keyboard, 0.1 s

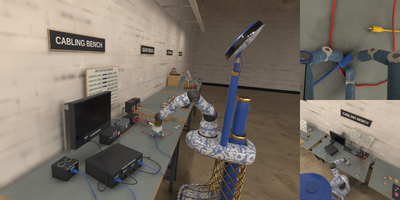R 90 690 1504, -4 84 54, 83 -27 48, 29, tips 0 -22 133, 19 11 133, -19 11 133. Base. Camera 702, 1 24 97, 100 -6 0

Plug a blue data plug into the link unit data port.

> x11
